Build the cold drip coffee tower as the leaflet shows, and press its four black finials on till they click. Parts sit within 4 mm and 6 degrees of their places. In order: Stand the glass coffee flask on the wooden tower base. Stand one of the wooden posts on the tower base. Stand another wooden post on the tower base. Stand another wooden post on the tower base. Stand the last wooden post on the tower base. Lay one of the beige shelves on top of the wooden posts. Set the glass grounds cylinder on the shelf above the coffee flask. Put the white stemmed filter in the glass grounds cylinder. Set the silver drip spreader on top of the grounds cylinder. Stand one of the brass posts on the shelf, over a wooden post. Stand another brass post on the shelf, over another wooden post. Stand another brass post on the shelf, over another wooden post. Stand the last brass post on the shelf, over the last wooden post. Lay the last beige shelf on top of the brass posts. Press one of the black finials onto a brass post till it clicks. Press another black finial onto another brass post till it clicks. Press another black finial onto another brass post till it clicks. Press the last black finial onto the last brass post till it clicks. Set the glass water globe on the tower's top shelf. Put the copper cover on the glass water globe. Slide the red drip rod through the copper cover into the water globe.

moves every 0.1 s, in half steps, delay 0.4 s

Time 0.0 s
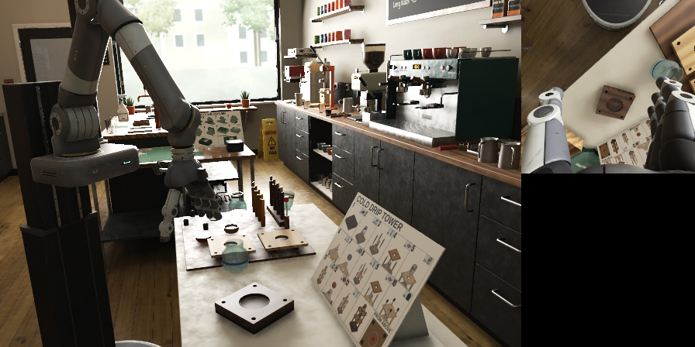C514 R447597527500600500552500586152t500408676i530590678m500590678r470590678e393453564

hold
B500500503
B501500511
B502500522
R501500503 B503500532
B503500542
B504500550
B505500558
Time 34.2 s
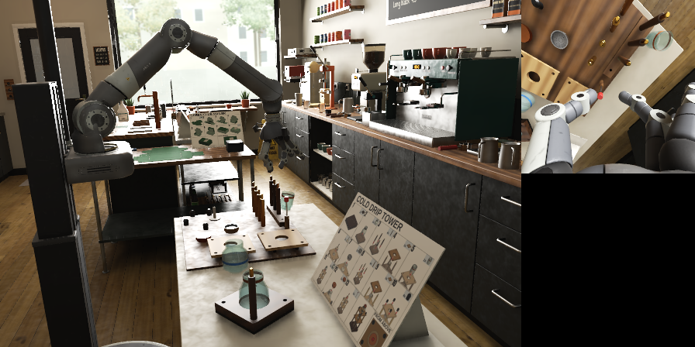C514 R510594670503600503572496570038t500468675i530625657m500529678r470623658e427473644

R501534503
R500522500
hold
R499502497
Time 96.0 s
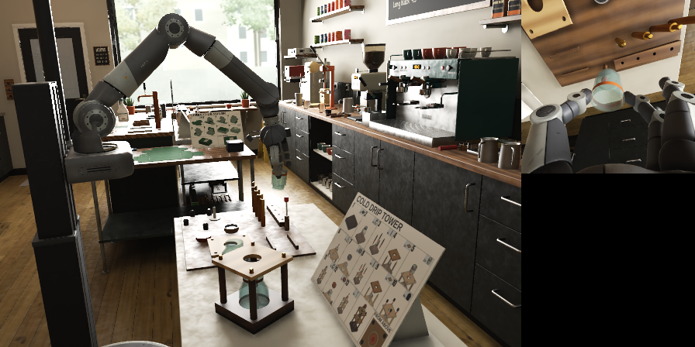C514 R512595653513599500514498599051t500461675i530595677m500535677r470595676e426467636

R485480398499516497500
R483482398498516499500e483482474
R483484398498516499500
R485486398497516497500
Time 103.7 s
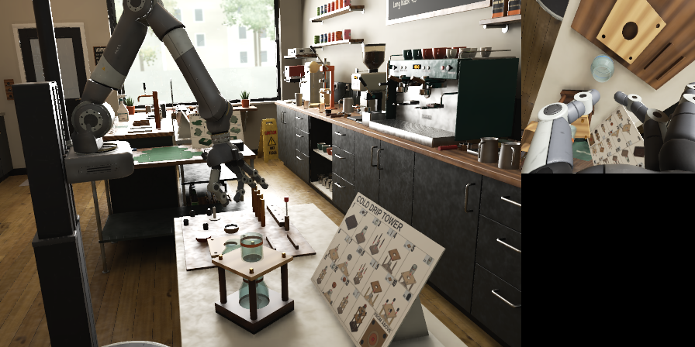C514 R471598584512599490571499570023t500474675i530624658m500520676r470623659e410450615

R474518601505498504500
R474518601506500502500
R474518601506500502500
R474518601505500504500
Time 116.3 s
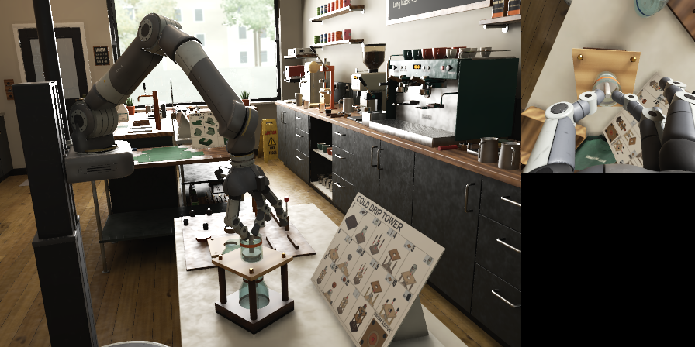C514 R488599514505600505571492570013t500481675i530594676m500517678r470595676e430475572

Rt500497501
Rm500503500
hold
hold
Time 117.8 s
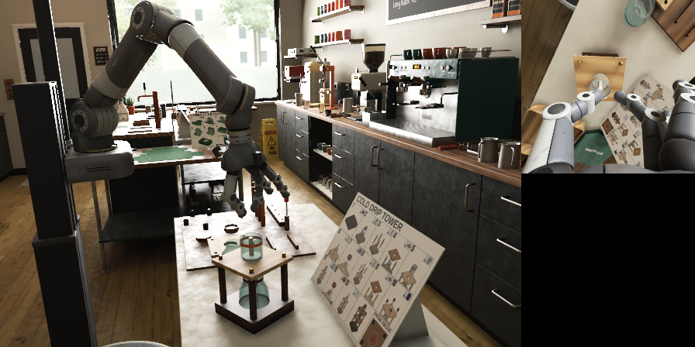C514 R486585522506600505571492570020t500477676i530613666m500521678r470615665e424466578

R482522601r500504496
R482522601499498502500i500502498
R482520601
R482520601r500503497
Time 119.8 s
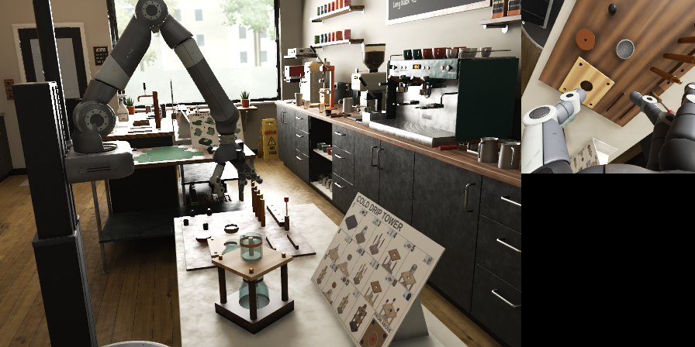C514 R468607635502600502568498573077t500449676i530624657m500549678r470619662e412454631

R494586532e547560536
R497578516e545556523
R498566506e542548505
R500552500e535538497
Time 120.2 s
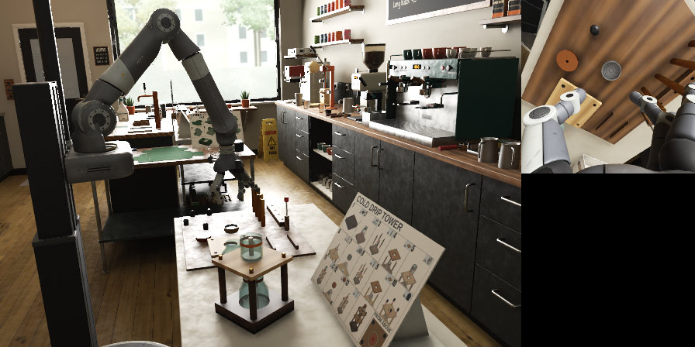C514 R465622652501600501568499573077t500449676i530624657m500549678r470619662e418463643

R501534498e525526495
R501522498e516516497
Re509508497
hold
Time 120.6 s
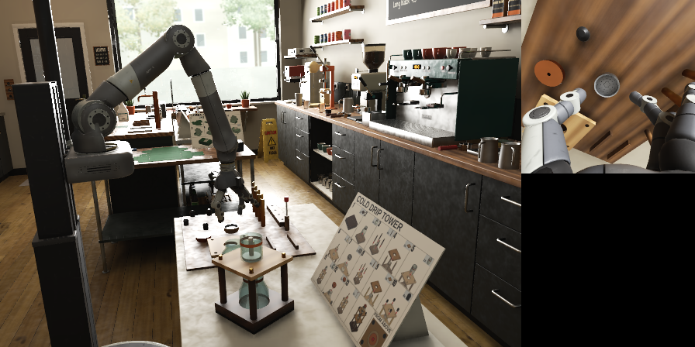C514 R464638655501600501568499574077t500449676i530624657m500549678r470619662e428476650

hold
hold
R500500500
hold
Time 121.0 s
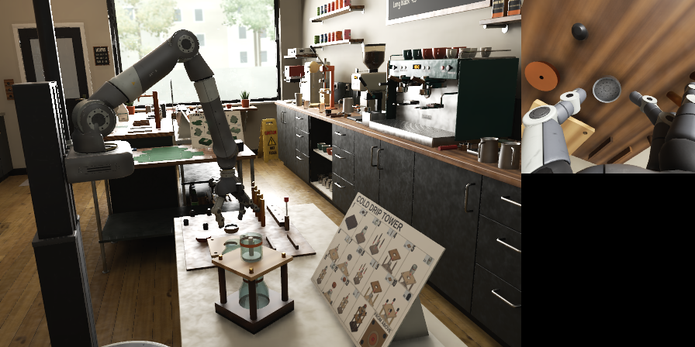C514 R464642655501600501568498574077t500449676i530624657m500549678r470619662e431480649

hold
R499518497
R499534497t500504500m500496500
R500532500t500505500m500495500
R499520502t500505500m500495500
R498510499t500505500m500495500
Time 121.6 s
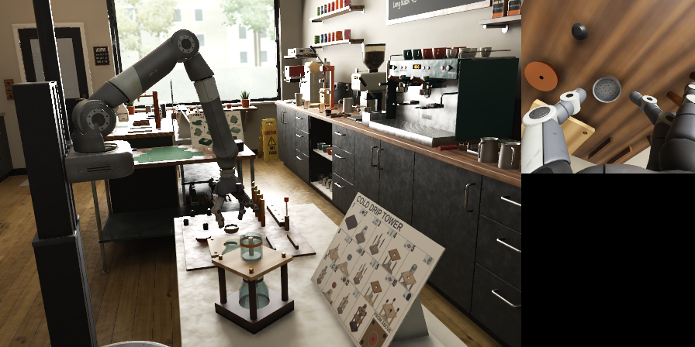C514 R464643655502600502568498574077t500449676i530624657m500549678r470619662e431480649

Rt500505500m500495500
Rt500505500m500495500
Rt500505500m500495500
Rt500505500m500494500
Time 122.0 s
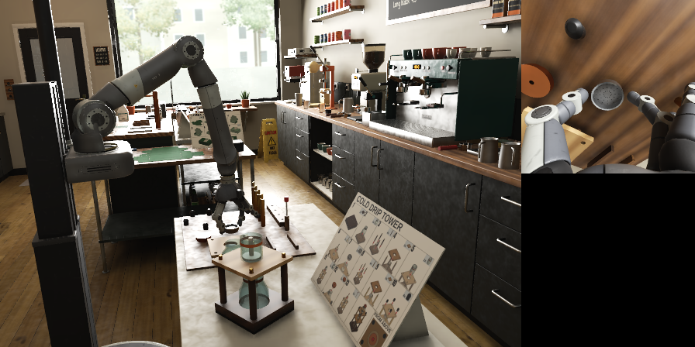C514 R464649655501600501568498574068t500453676i530624657m500544678r470619662e435485649

Rt500505500m500494500
Rt500505500m500494500
Rt500505499m500491498r500505495
Rt500517496i500495504m500474492r500502498
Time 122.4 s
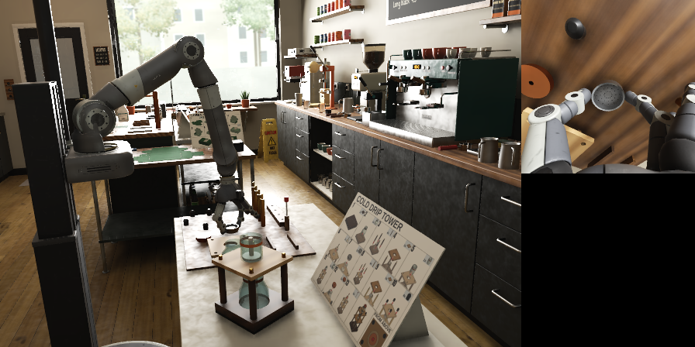C514 R464649655501600502568498574057t500458676i530624657m500538678r470619662e435485649

Rt500528491i500493506m500458483r500499501
Rt500531489i500492506m500455480r500495504
Rt500532489i500492506m500454480r500494504
R500498500i500492506r500494504
R500486500i500492505r500494504
R500470500i500492505r500492505
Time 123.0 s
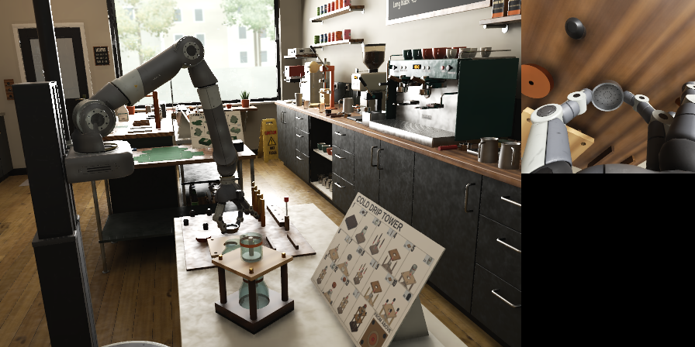C514 R464649655501600502568498574049t500462676i530620660m500534678r470617664e435485649

R500446500i500492505
R500426500i500492505r500495503
R501408492i500492505r500496502
R502398482
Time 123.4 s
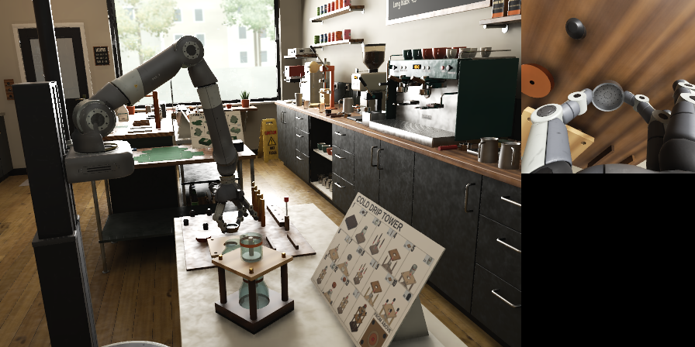C514 R464648655501600502568498574048t500463675i530611668m500534678r470610669e435484649

R507400466
R510408449i500499500r500497501
R513422428497502501500
R518436413i500499500r500497501
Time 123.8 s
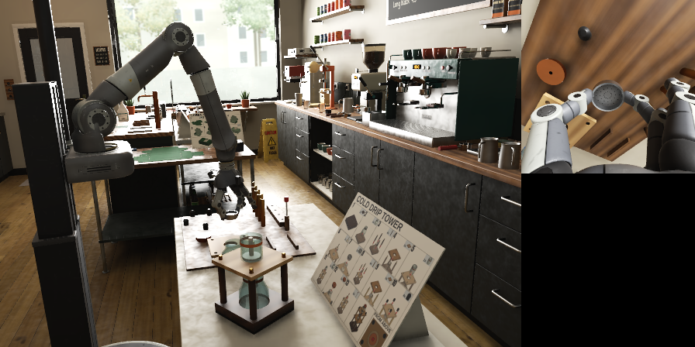C514 R464632654502600502568497574048t500463675i530601674m500534678r470603673e425472647

R519452403499502502500i500497501r500496501
R521464397
R521472395
R520474395e503494459
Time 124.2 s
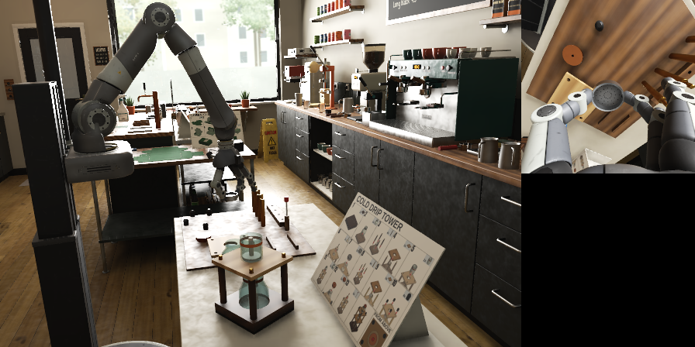C514 R466612643502600502568497573048t500463675i530598675m500534678r470598675e414458638

R520476395500502500500
R520476395
R520476395
R521476395498502499500
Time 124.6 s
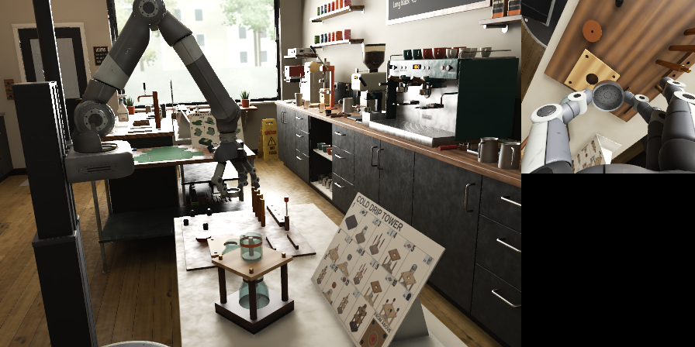C514 R470603621502600502569497573048t500463675i530595676m500534678r470594676e412453625

R519476397
R519476397
R520476395500502500500
R520476395
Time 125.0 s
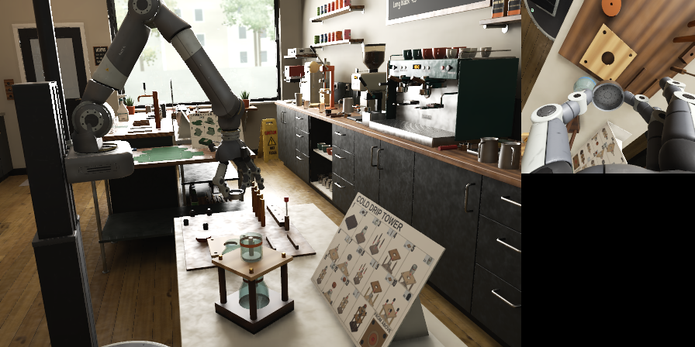C514 R474597598502600502569497572048t500463675i530595676m500534678r470594676e413452615

R520474395498502499500
R520474395
R521476395e523520463
R521476395500502500500e525524462
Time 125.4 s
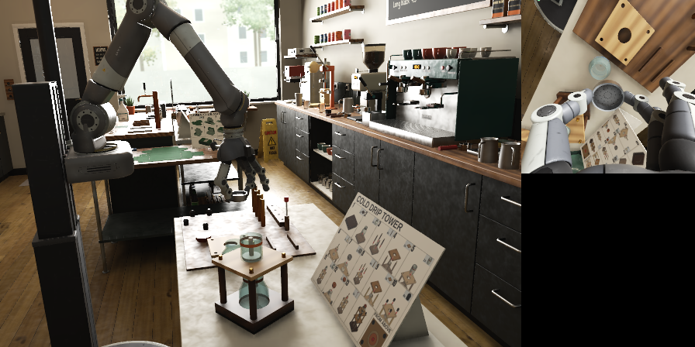C514 R478592574502600502570497571048t500463675i530595676m500534678r470594676e415453606

R521478397
R518480394
R518488394
R518500399
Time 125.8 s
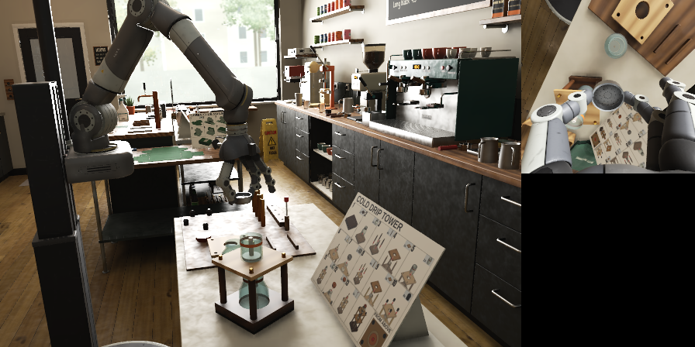C514 R482586551502600502570497571048t500463675i530595676m500534678r470594676e419456596

R518520420
R512536445
R505546472
R501548492
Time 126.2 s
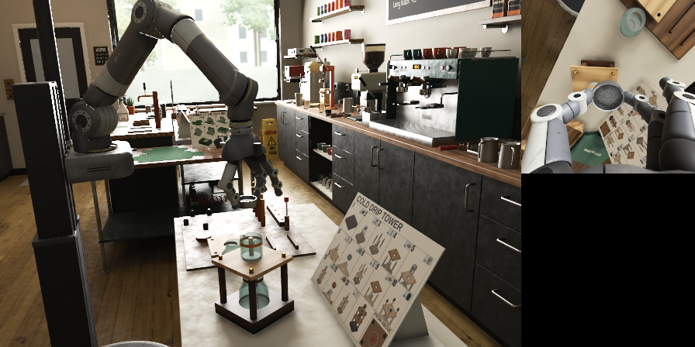C514 R486582527502600502571497570048t500463675i530595676m500534678r470594676e424463585

R500538500
R501524503
R501510503
R499504502
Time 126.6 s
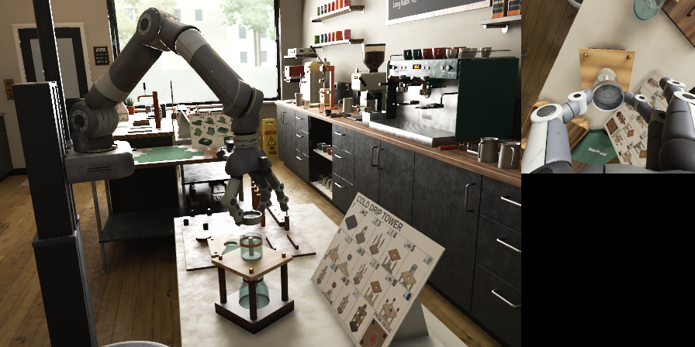C514 R488589514501600503571497570048t500463675i530595676m500534678r470594676e429472576

hold
hold
hold
hold
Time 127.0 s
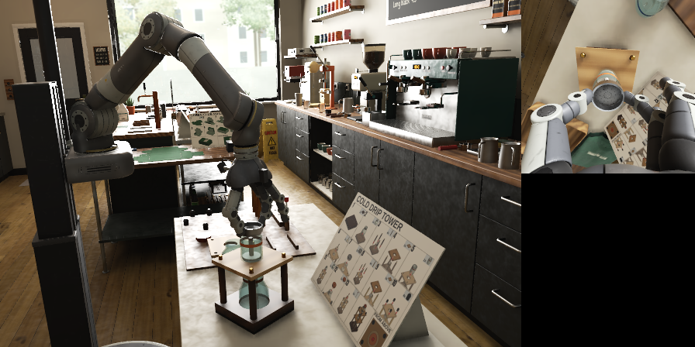C514 R489595514502600502571497570048t500463675i530595676m500534678r470594676e431474575

R497504501
R497508501
R497508501499500502500
R498506499
R500508500
R499508502
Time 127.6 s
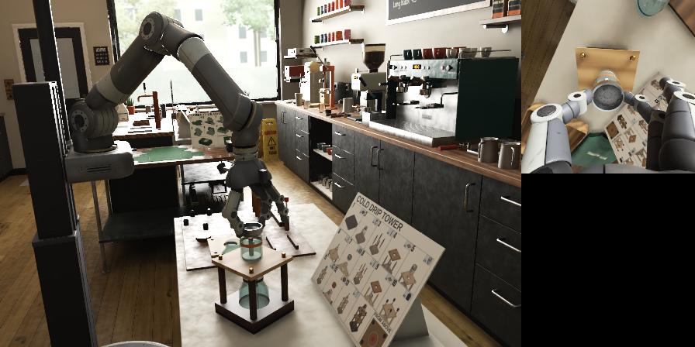C514 R488596514502600502571497570048t500463675i530595676m500534678r470594676e431474575

R499508502
R500508500
R500510500
R500508500
